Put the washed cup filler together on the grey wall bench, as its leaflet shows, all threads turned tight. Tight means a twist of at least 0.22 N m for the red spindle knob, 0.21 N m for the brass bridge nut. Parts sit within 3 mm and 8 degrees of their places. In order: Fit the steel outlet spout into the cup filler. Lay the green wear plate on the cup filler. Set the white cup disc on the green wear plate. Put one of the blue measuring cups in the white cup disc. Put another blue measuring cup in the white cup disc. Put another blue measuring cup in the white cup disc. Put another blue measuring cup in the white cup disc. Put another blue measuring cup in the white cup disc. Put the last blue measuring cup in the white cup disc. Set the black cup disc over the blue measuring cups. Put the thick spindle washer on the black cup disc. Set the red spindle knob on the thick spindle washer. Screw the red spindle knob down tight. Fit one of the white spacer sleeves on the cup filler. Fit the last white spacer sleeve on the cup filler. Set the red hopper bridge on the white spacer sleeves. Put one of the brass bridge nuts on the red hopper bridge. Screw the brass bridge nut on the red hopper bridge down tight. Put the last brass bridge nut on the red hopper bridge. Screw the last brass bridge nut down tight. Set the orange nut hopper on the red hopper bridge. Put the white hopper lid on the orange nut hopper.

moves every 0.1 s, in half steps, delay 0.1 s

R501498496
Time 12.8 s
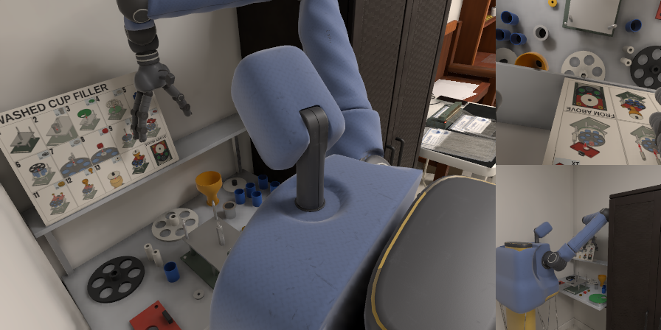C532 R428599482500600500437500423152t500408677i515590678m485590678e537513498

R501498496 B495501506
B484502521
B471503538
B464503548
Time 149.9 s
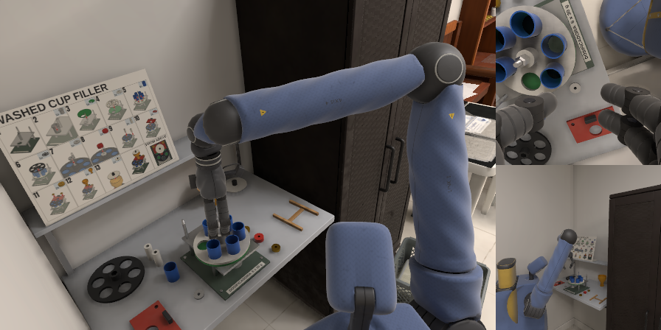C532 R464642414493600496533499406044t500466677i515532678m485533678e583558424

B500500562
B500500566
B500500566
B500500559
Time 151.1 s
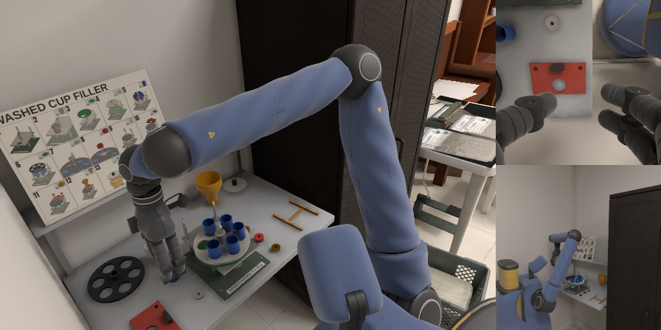C532 R440642385495600494562499421044t500466677i515532678m485533678e552558433

R490508520502518497500
R484522535502520497500
R480536550501520498500
R476550562501520498500
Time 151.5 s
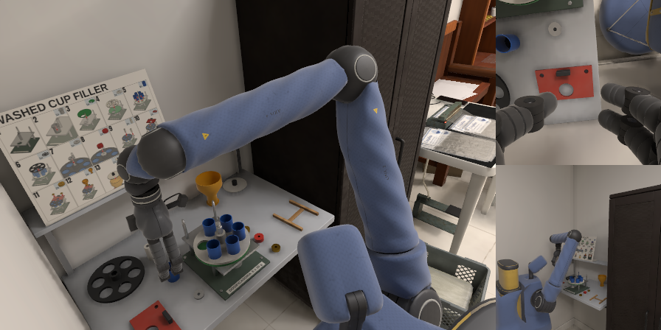C532 R437646391496600496551498414044t500466677i515532678m485533678e548560435

R472560571502522497500
R468564576502522497500e468526533
R467566578502522497500e468528533
R471566576504522498500e467530535
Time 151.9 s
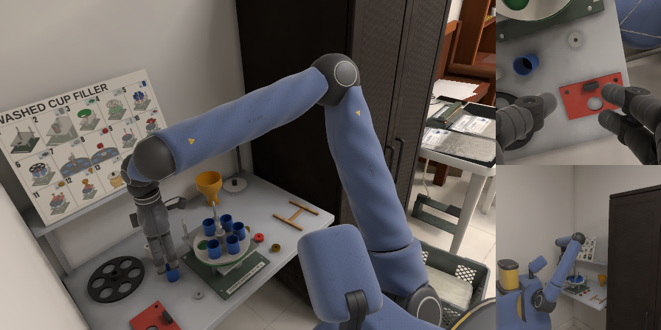C532 R431660408498600497537498407044t500466677i515532678m485533678e541566443

R474566573504522498500e467532535
R476562562504520498500
R478558553503518500500
R484552535504516501500
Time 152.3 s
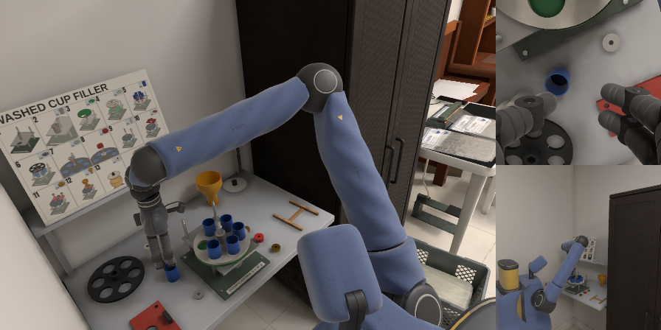C532 R425674424500600498521498402044t500466677i515532678m485533678e534573451

R492548521503516500500
R495538506503510500500
R497530500503504500500
R501516496
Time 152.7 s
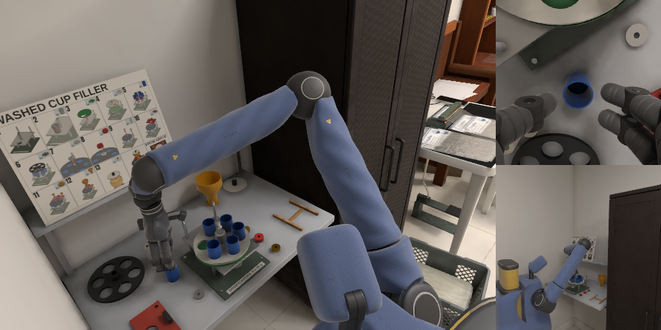C532 R423685428500600500512500401044t500466677i515532678m485533678e530578455

hold
hold
hold
hold
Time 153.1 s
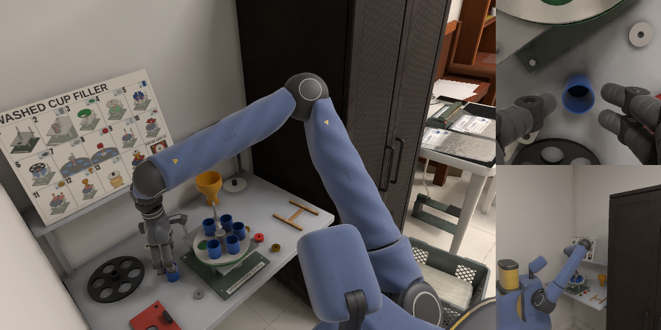C532 R424686428500600500512500401044t500466677i515532678m485533678e530578455

hold
R498498496
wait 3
R497508498e496502502
R496518499e492508507
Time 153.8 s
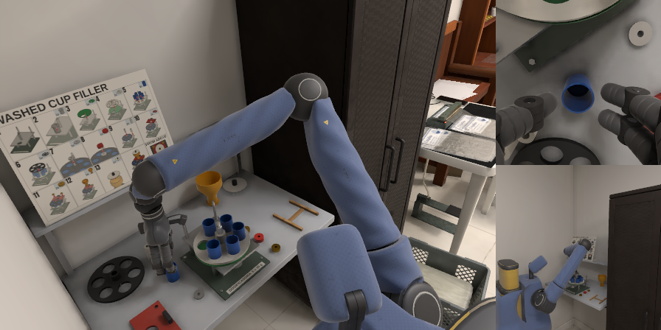C532 R423686428500600500512500401044t500466677i515532678m485533678e530578455

R496524499e489514512
R498526499500502500500e490516513
R500520497
R500514497
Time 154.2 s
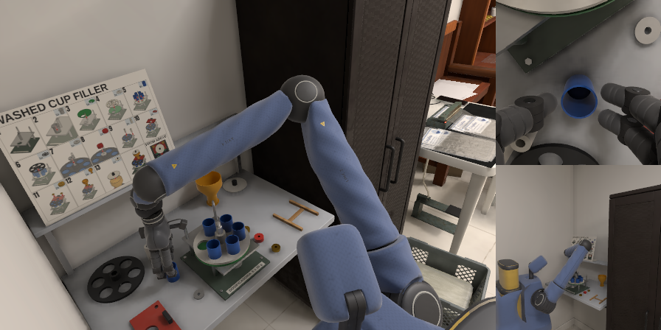C532 R423692428500600500511500401044t500466677i515532678m485533678e528581457

R500506497
hold
hold
Rt500505500i500496500m500496500
Rt500506500i500495500
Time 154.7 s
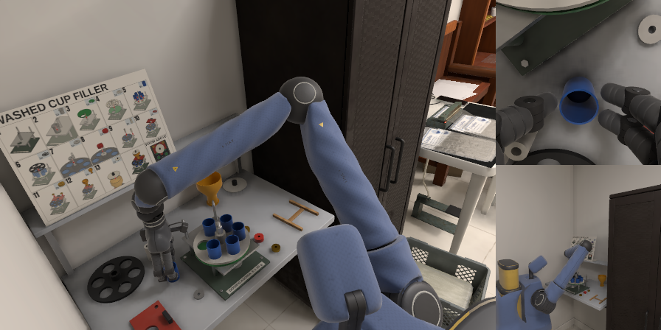C532 R423693428500600500511500401044t500466677i515532678m485533678e527581458

Rm500496500
Rt500506500i500495500m500496500
Rt500506500i500495500m500496500
Rt500501499i500501500m500496500
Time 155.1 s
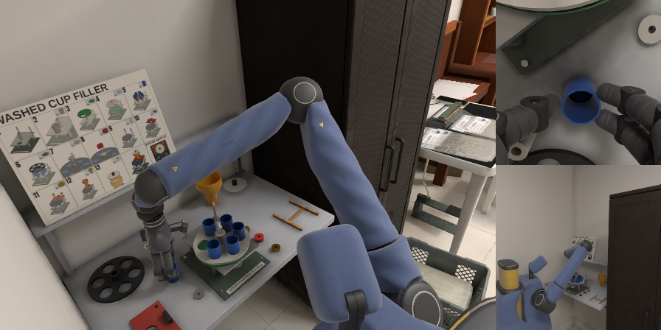C532 R423693428500600500511500401033t500473677i515528678m485528678e527581458

Rt500504498i500498499m500498499
Rt500509497i500493498m500495499
Rt500513496i500490497m500492498
Rt500510497i500492498m500493498
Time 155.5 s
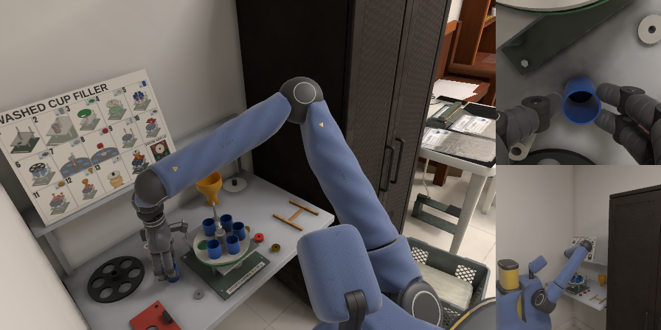C532 R423693428500600500511500401031t500474676i515527678m485528678e527581458

R500496497i500492498
R500480497500502500500m500493498
R501458496503506500500t500510497i500491498
R509438492506512499500m500492498
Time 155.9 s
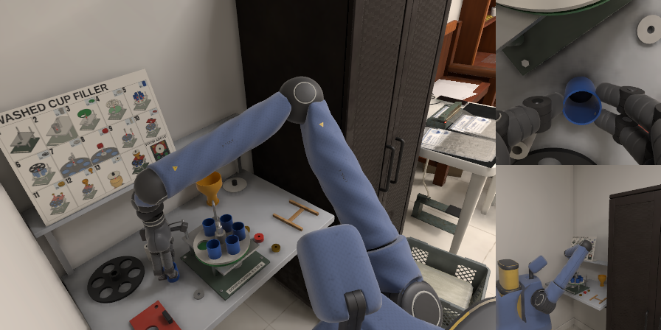C532 R423691428500600500510500400030t500475676i515527678m485527678e528579456

R517424488507520498500e521462461
R534414491506532499500e538460466
R553408499503544500500t500512496i500490497m500491497e556460474
R571420518502556501500t500513496i500489497m500490497e581460478
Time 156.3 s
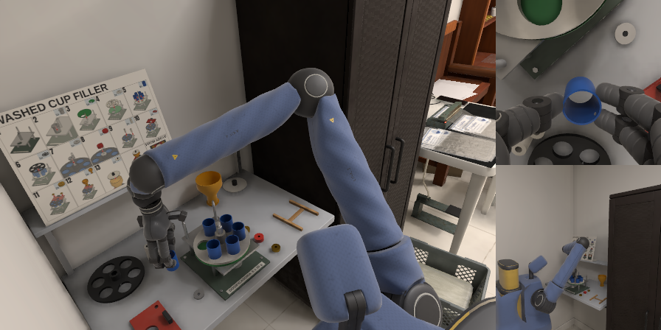C532 R429674427501600504490504401030t500475676i515527678m485527678e538570449

R579438531499564502500e590472497
R575458536497562500500
R564478535497556500500e562508534
R542500524497548500500e548502516
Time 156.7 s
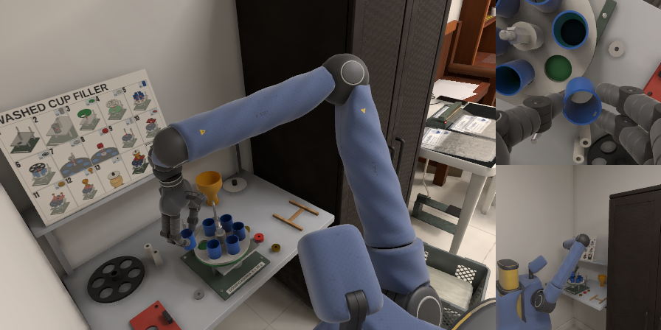C532 R445662434500600502447502415030t500475676i515527678m485527678e557568452

R523512512497538500500e530500507
R510520503498526499500e509508514
R504524501498514499500e497514520
R500516500498506499500
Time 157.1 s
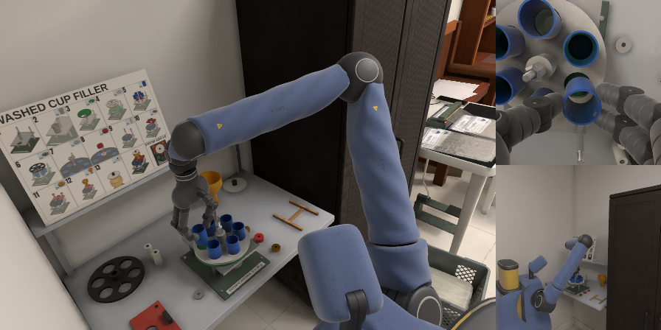C532 R450665437500600500427500432030t500475676i515527678m485527678e560569455

hold
hold
hold
hold
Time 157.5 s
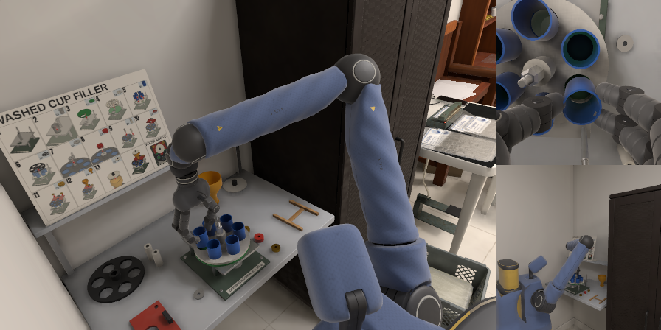C532 R450667437501600499426500433030t500475676i515527678m485527678e560569455

R501500498
R501504498499500502500
R502508501
R502508501499500502500
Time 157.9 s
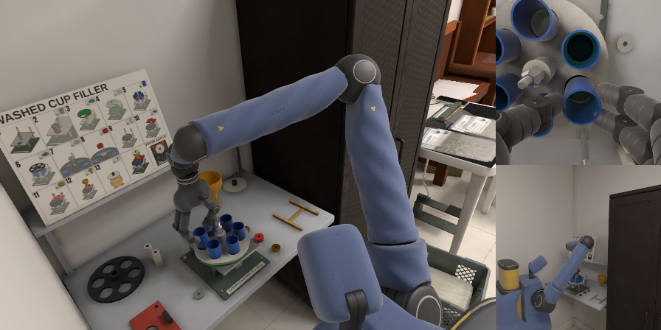C532 R450668437500600499426499433030t500475676i515527678m485527678e561570457

R500506497
R498506496
R500508497
R500510497
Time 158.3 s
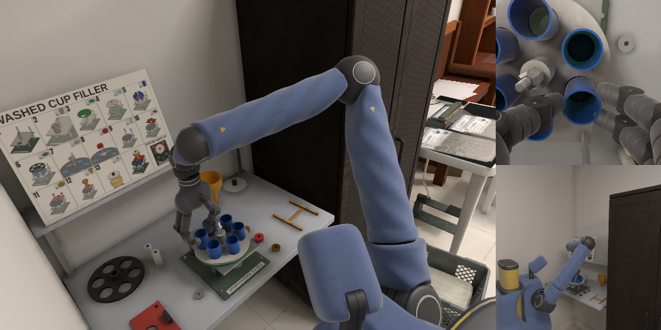C532 R450670437499600498426498433030t500475676i515527678m485527678e561571459

R500510497
R500508497
R500506497
hold
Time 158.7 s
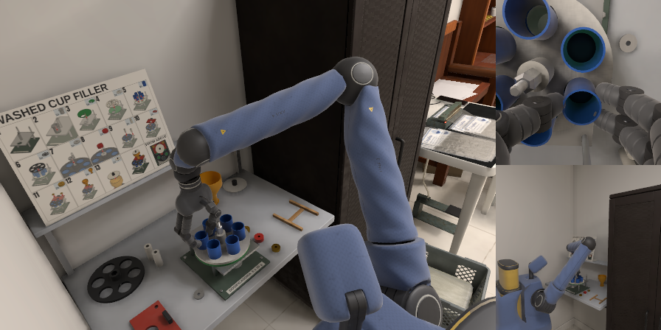C532 R450672437499600498426498433029t500475676i515526678m485527677e560572460

R500498497
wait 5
Rt500510497i500492498m500493498
R500498497500498500500t500503499i500497499m500497499
R500498497500500500500t500499500i500501500m500501500
R500494497t500498500i500502500m500502500
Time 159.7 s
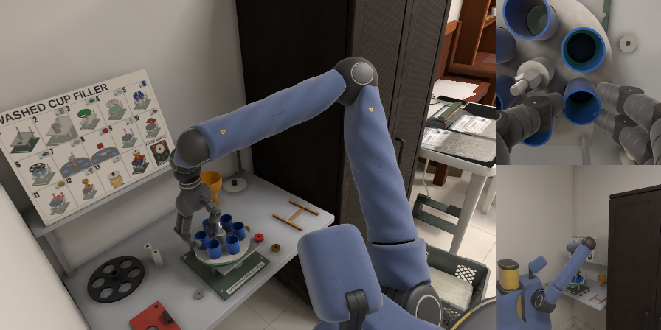C532 R450671437499600498427498432031t500474677i515527678m485527678e560572460

R498478496502500501500t500497500i500503500m500503500
R492462494502496501500t500496500i500504500m500504500
R465462487503490502500t500494500i500505500m500505500
R435474480505486504500i500502500m500502500e452484467
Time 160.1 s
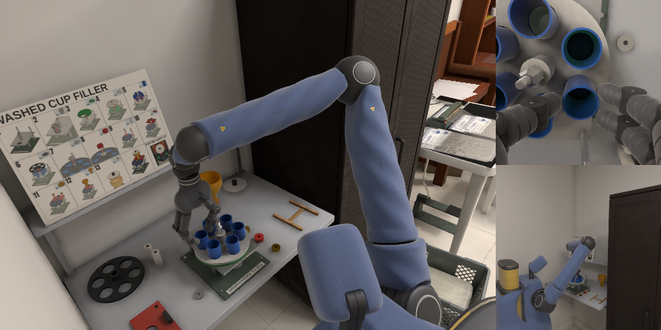C532 R449666437498600499428498431039t500470677i515531678m485531678e559570456

R411492476506486505500i500501500e429492468
R395506474505484506500e414502471
R387518478504482505500e406510475
R384526481505482506500e405518477
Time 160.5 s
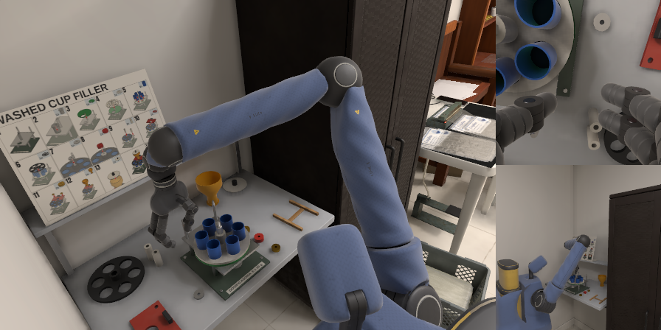C532 R428665432495600502437499423044t500466677i515533678m485533678e540569448

R385532484504480508500e405524480
R387538488504478508500e409528482
R387540491504478508500e410532483
R392544492504478508500e415536484
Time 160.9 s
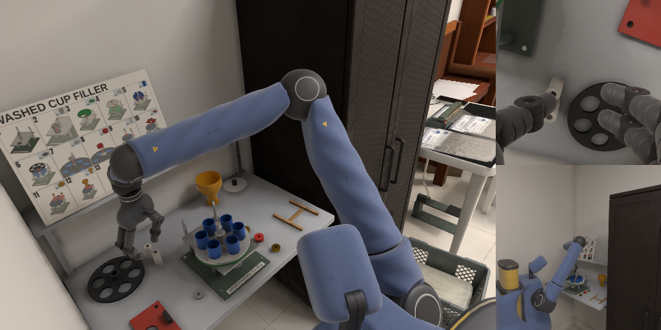C532 R403673430492600504449499414044t500466677i515533678m485533678e519574442

R404544496504478508500e425536487
R417542498504480508500e437534491
R436542500504480508500
R456544499504480508500
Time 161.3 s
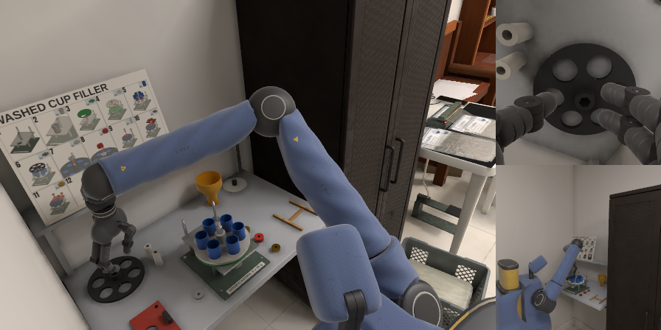C532 R382683429487599504464499407044t500466677i515533678m485533678e504581438

R476540499502486507500
R492532501502494504500
R499516502
hold
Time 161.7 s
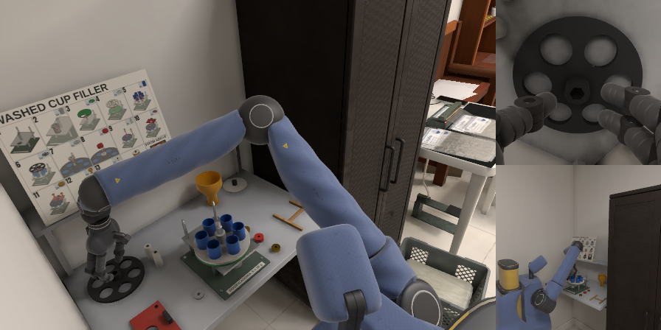C532 R377691429484599505472500404044t500466677i515533678m485533678e501585440

R501498498
hold
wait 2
R501498498
R503498500
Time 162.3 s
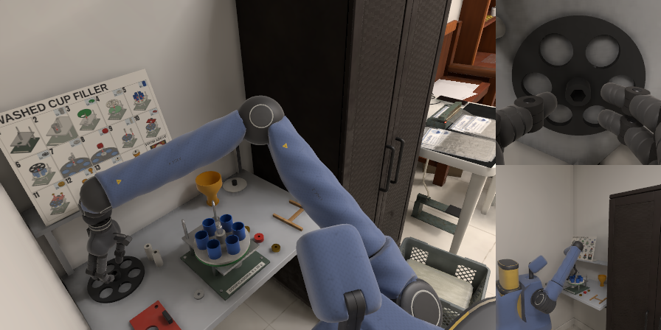C532 R377691429484599505472500404044t500466677i515533678m485533678e501585440

hold
hold
hold
R498514499500498500500t500501500i500499500
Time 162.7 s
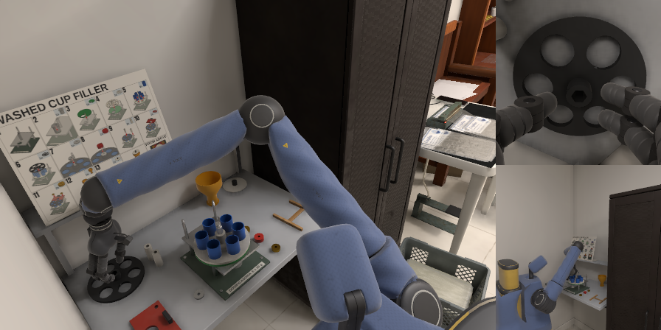C532 R378691430484599505472500404044t500466677i515533678m485533678e502585441

R497530500t500505499i500497499m500497500
R494532501t500504500i500497500
R496524499t500503499m500498500
R498512499t500508498i500494499m500494499e496506502
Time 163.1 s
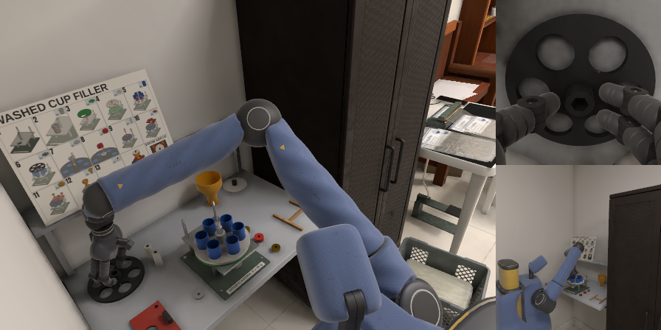C532 R377698430484599505473500404038t500470676i515530678m485530678e499588443

Rt500502500i500499500m500499500
Rt500505499i500496499m500496499
Rt500496502i500502501m500501501
Rt500502501i500497501m500498501
Rt500503501i500497501m500497501
Rt500505500i500496500m500496500
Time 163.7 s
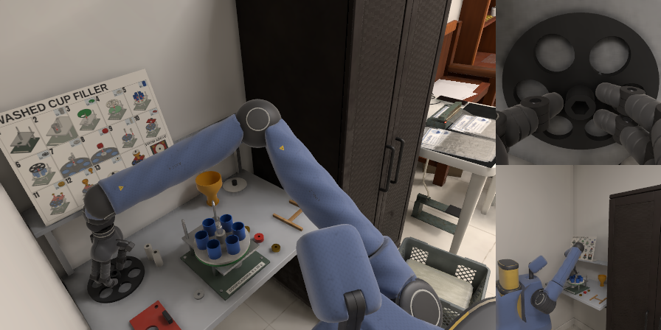C532 R377698430483599505473500404031t500473677i515527678m485527678e500588443

Rt500501500i500495500m500495500
Rt500499500i500495500m500495500
Ri500495500m500495500
Ri500495500m500500499
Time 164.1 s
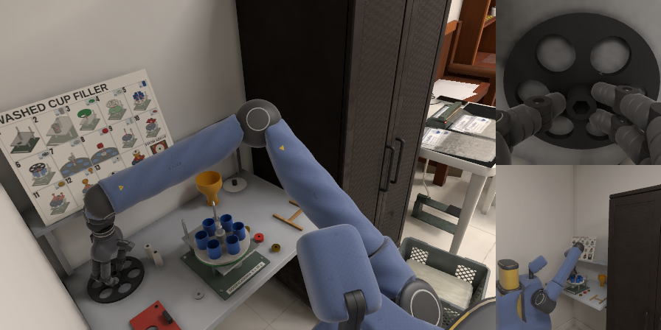C532 R377698430483599504473500404025t500475677i515521678m485522678e500588443

Ri500495500m500501500
Rt500501500i500499500m500499500
Rt500509497i500495498m500493498
Rt500517494i500490496m500487496
Rt500518493i500487495m500487495
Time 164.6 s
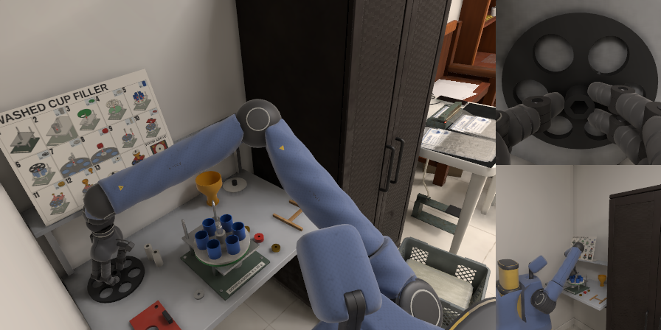C532 R377698430484599505473500404022t500475677i515518678m485520678e500588443

hold
Rm500487496
Rt500513495i500490496m500489496
hold
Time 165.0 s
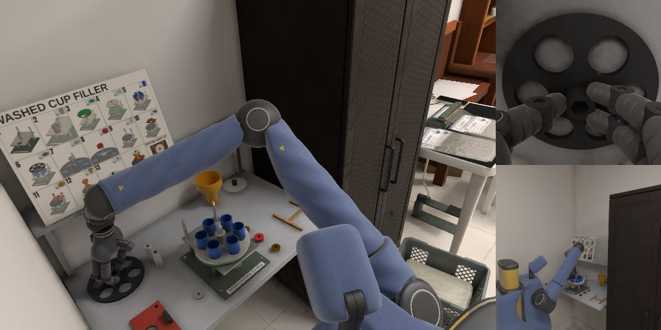C532 R377698430483599504473500404020t500476676i515518677m485520677e500588443

hold
R505478496503498500500m500489497
R512458494504494498500
R526438489505490496500t500515494i500489496
R537430487506488495500t500515495m500488496
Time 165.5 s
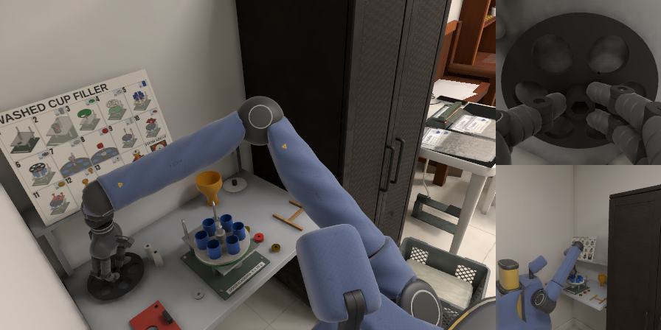C532 R380691429485599506477502403020t500477676i515518677m485520678e503583439

R551418488506490495500t500516494i500488496m500486495e546448465
R567414490506492495500t500518493i500486495m500485494e563444469
R581414495505494496500t500519492m500484494e576446482
R590420502502496497500e584450490
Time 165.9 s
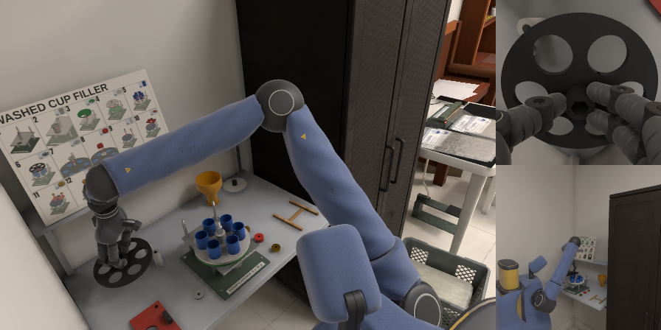C532 R394673428486599510483508402019t500477676i515517678m485520678e517571433

R598424505e594456497
R600432509500498497500e596462501
R605440513500500497500
R610446517
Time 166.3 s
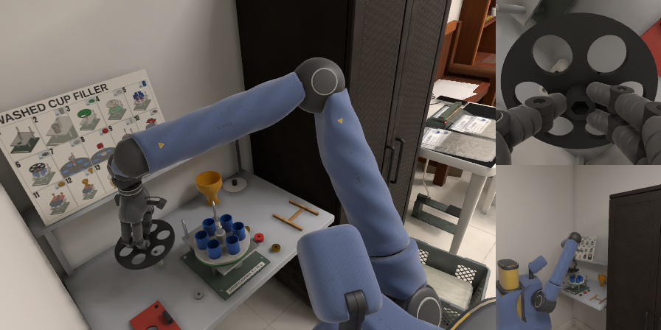C532 R416658430487599510485508402019t500477676i515517678m485520678e540562434

R613456519498504499500
R613462522498508499500e612488521
R611470522497508500500e603506542
R609476521497508500500e603520556
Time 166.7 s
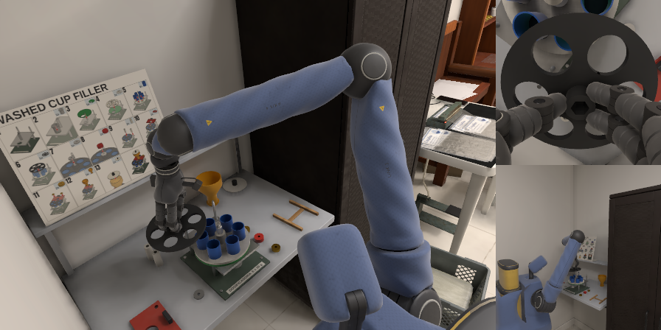C532 R441650435486598510481507402019t500477676i515517678m485520678e565560441

R598484523494508501500e594520545
R586490519494510501500
R569500514494512501500
R554512511494512501500
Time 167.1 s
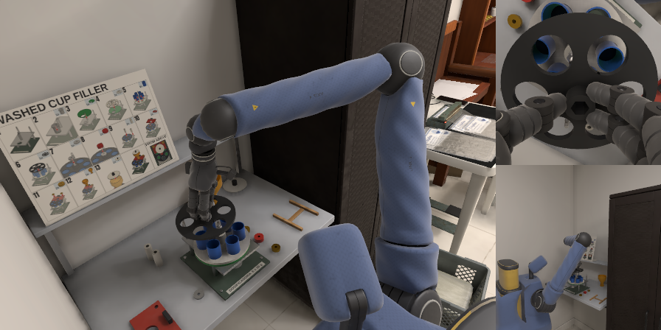C532 R460648439484598507473502404019t500477676i515517678m485520678e585564450

R531522505496508499500
R512524501497504500500
R501514498
hold
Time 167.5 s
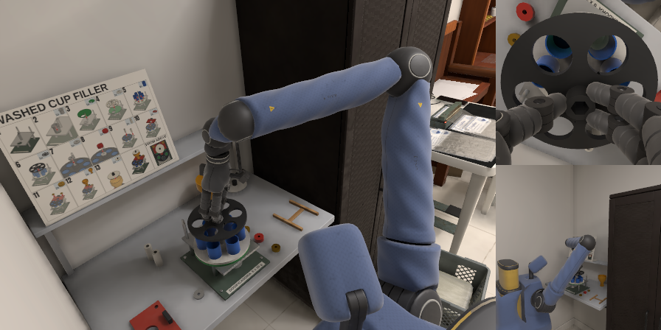C532 R464653441483598505470500405019t500477676i515517678m485520678e589568455

hold
hold
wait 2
R498500496500502500500
R498504496499506502500
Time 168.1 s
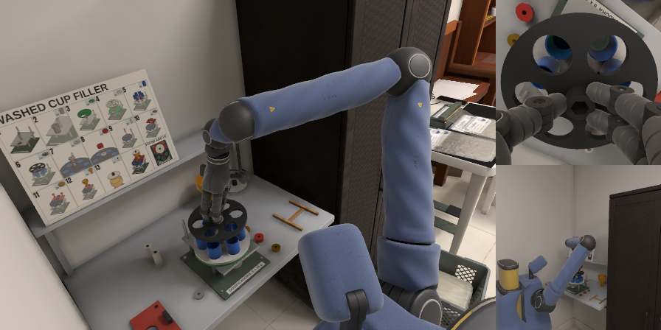C532 R464653441483598505469500405019t500477676i515517678m485520678e589568455

R500508497497506500500e506508509
R500508497e507506508
R501508496
R500508497
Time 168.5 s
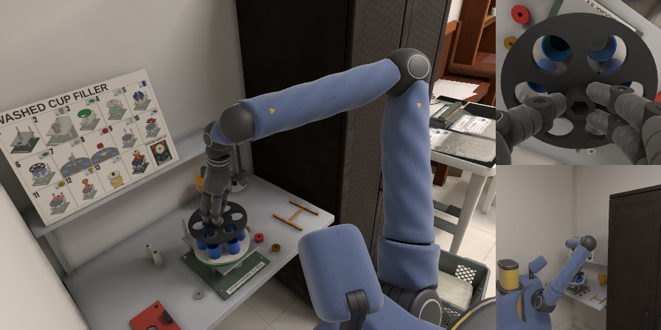C532 R464655440483598504467498406019t500477676i515517678m485520678e589569456

R500508497
R500508497
R500508497
R500508497
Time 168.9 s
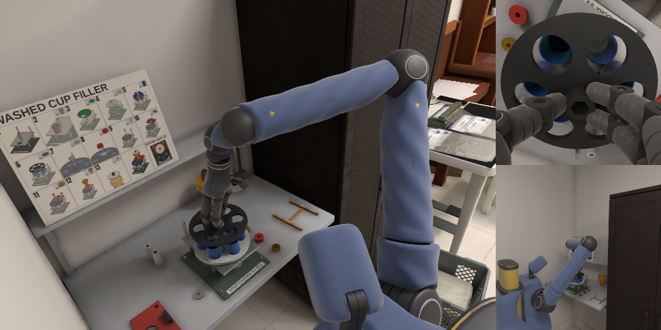C532 R464658440483599504467498406019t500477676i515517678m485520678e589570457

R500508497
R500508497
R500508497
R500508497
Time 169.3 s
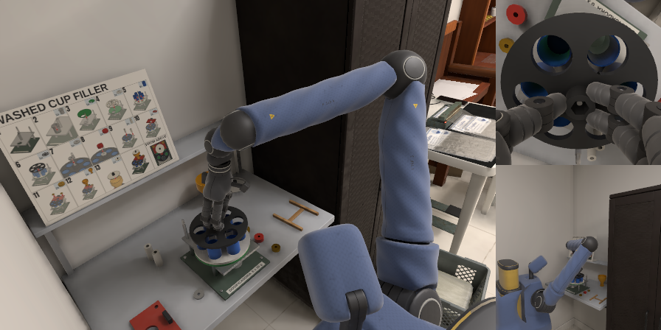C532 R464661440483599504467498406019t500477676i515517678m485520678e588571459

R500508497
R500508497
R500508497
R500508497
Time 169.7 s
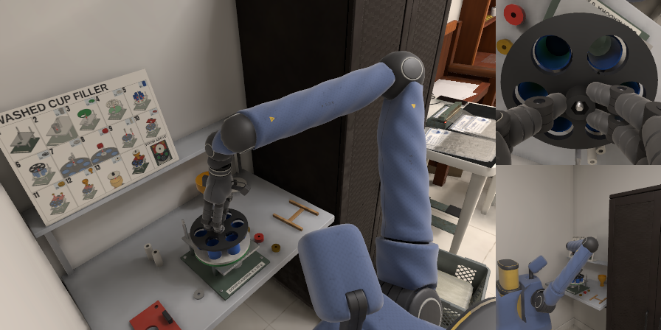C532 R464663440483599504467498406019t500477676i515517678m485520678e588572460

R500508497
R501508496e506504505
R501508496e506504505
R500508497e504506508
